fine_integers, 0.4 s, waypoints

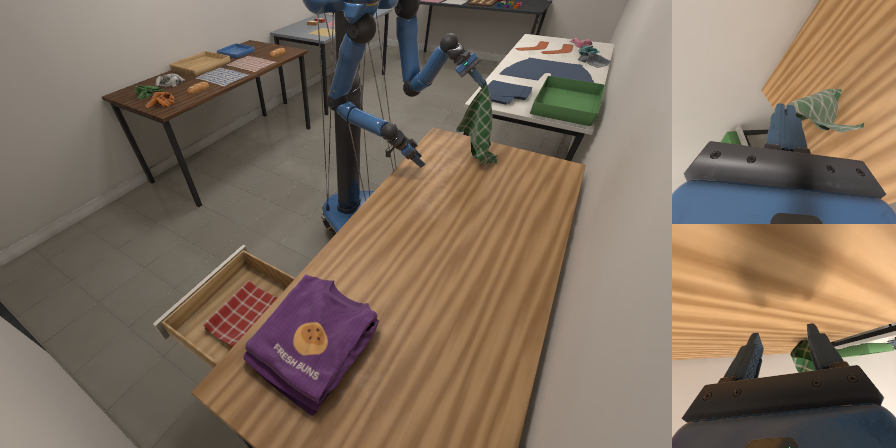R 377 -153 878, 58 40 -71, -57 82 -1, 63. L 525 80 1195, 78 -1 -62, -57 -42 -71, 2. Base. Camera 823 -1544 1798, -41 60 -68, 84 54 -4
37665,-15263,87788,-7111,22684,2830,6287,52546,8022,119513,-20831,13403,-10163,229,0,0,0

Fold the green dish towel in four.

37574,-15403,87808,-7102,22664,2848,6287,52432,7828,119599,-20791,13404,-10143,0,-2975,-3266,-21
